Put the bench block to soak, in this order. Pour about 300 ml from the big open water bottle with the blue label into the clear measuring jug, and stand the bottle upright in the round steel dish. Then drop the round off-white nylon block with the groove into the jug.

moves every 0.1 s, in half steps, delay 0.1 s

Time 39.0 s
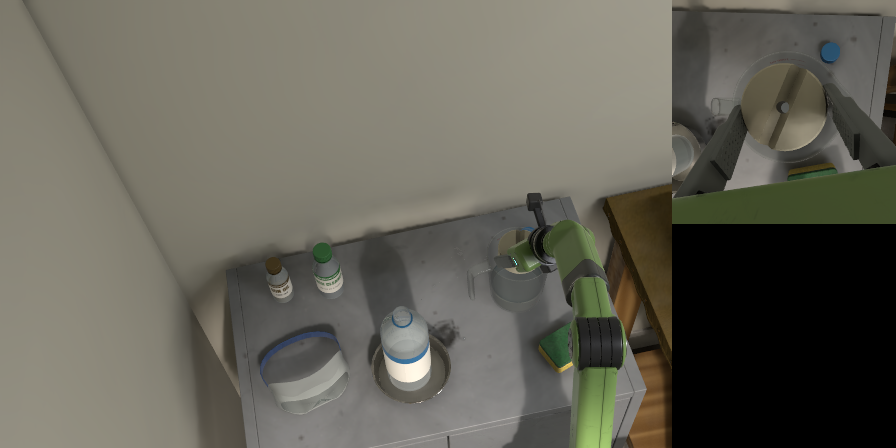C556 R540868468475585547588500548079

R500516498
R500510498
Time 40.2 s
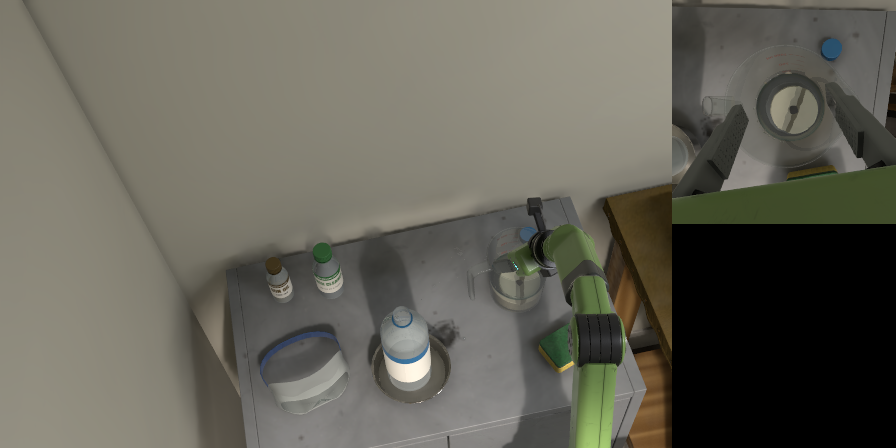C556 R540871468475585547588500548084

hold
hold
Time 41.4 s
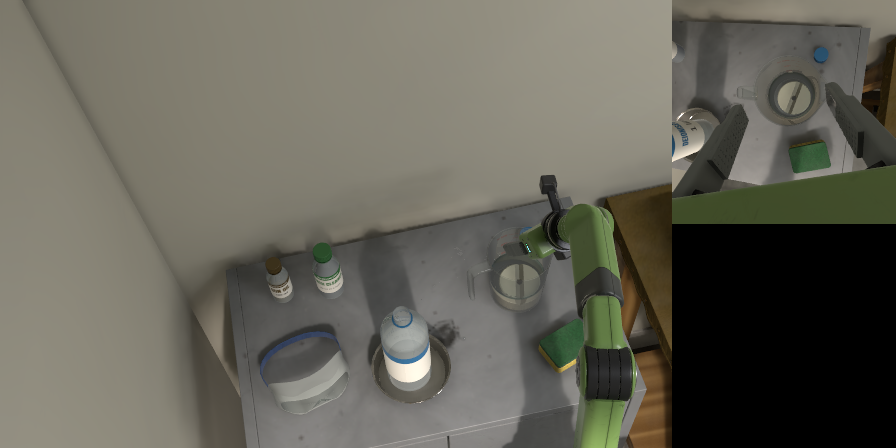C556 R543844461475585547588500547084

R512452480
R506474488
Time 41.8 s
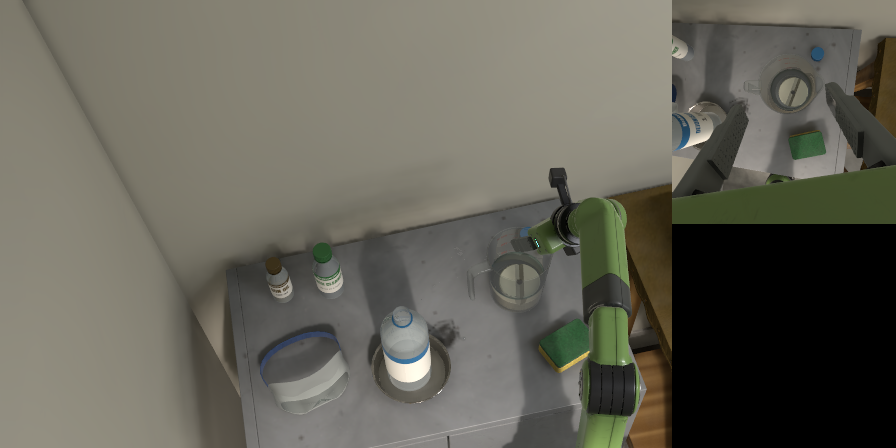C556 R545835457475585547588500547084

hold
hold
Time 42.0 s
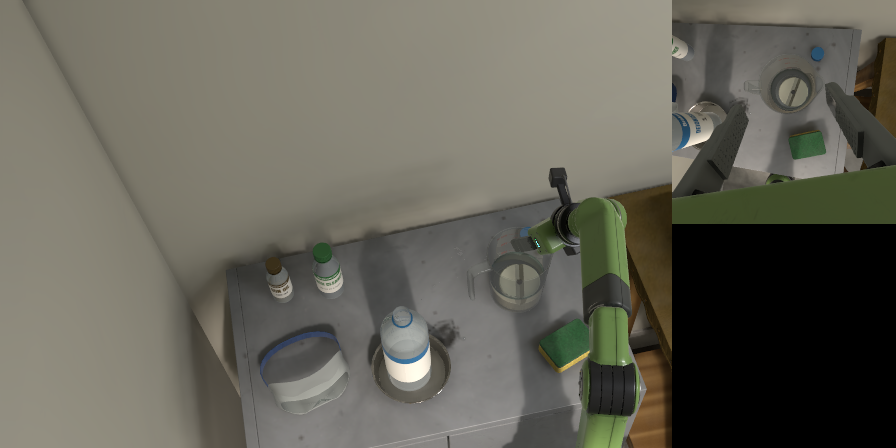C556 R545835457475585547588500547084

hold
hold
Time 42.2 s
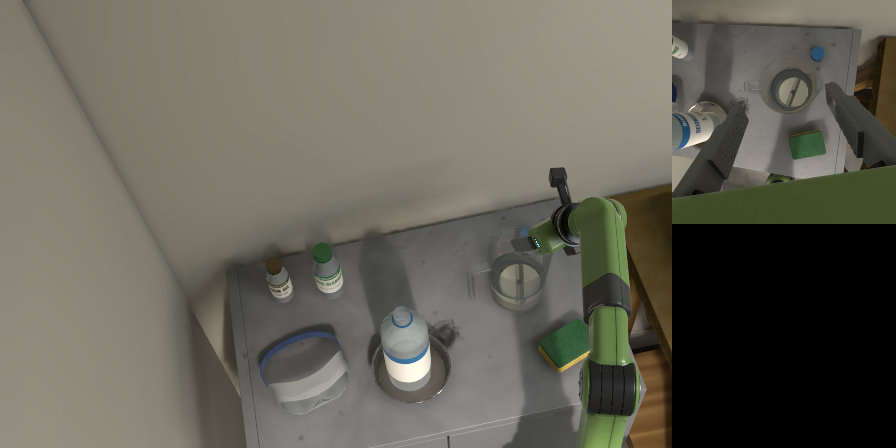C556 R545835457475585547588500547084

hold
hold
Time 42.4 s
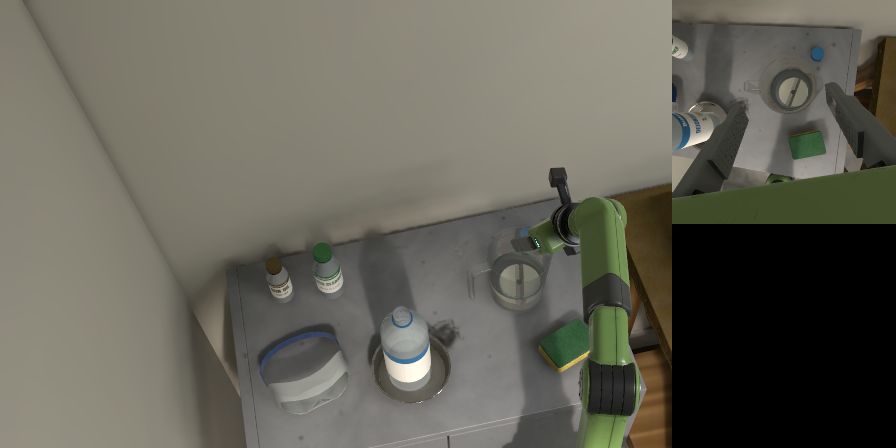C556 R545835457475585547588500548084

hold
hold
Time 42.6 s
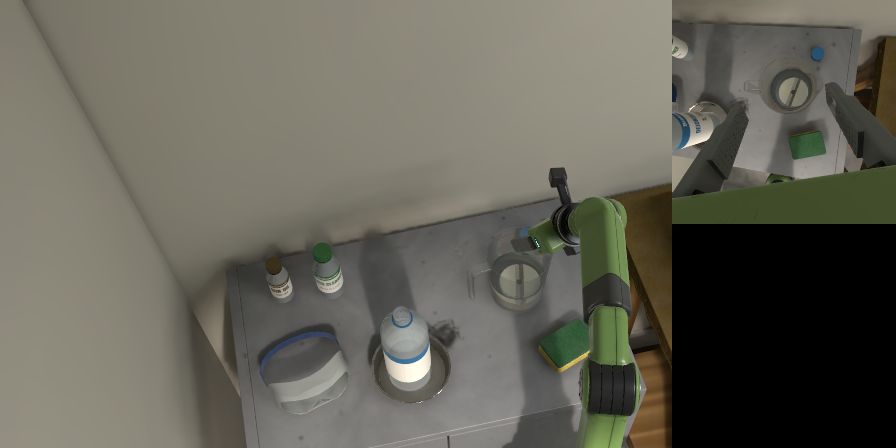C556 R545835457475585547588500548084

hold
hold
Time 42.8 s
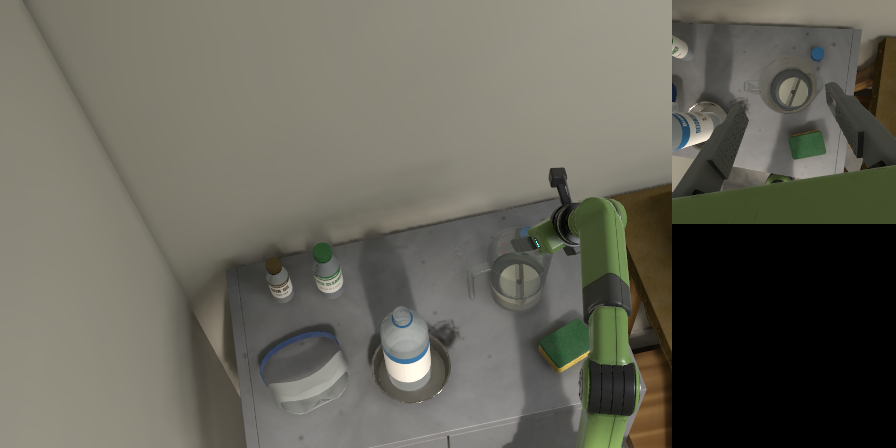C556 R545835457475585547588500548084

hold
hold
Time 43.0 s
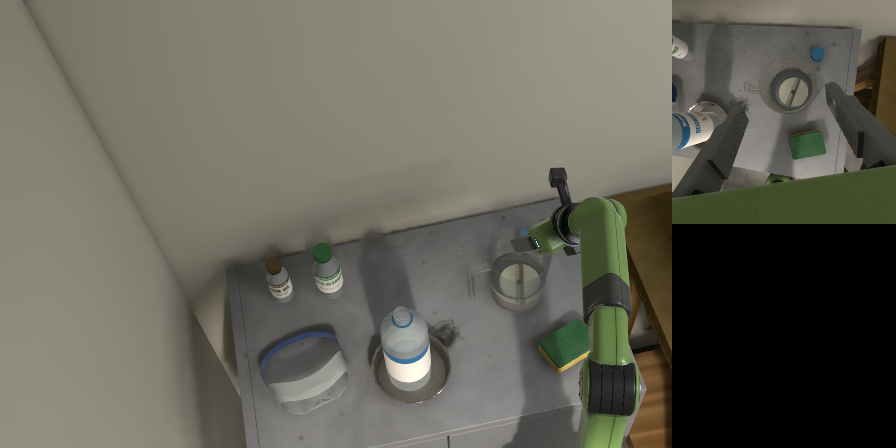C556 R545835457475585547588500548084

hold
hold
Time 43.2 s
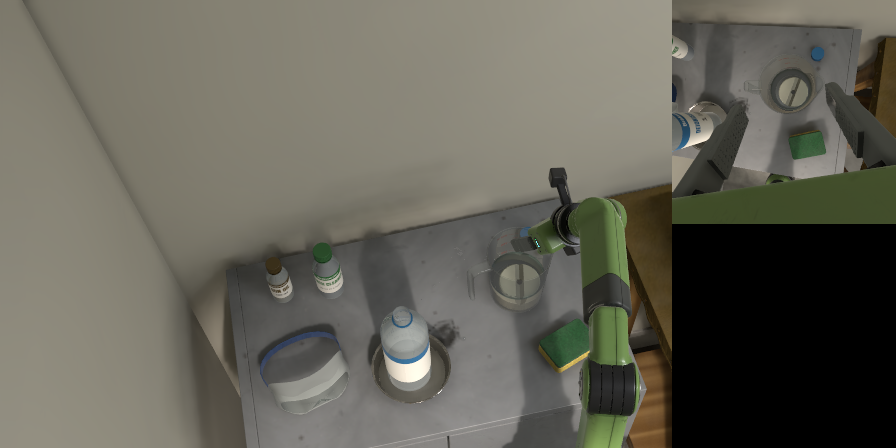C556 R545835457475585547588500548084

done
